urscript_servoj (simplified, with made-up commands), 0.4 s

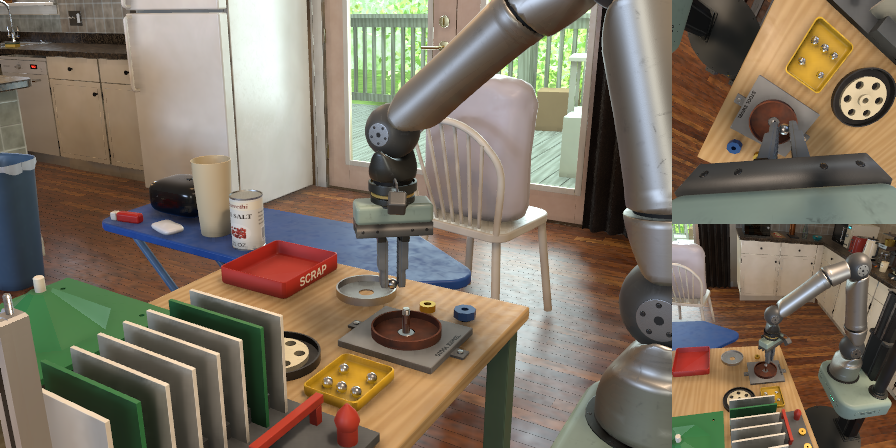R joints 6 8 3 123 -1 49 49, 424 -23 125, 0 0 -100, 78 63 0, 15. Torso joints 365. Base. Camera -58 817 533, 54 -78 -32, -83 -56 -2
servoj([0.1093, 0.1341, 0.0553, 2.1537, -0.0128, 0.8533, 0.8477])
rq_move(221)
set_torso([0.365])
set_base([0.000, 0.000, 0.0000])

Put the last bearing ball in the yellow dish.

servoj([0.0243, 0.1811, 0.1917, 2.1756, -0.0552, 0.7871, 0.4512])
rq_move(228)
set_base([0.000, 0.000, -0.0001])
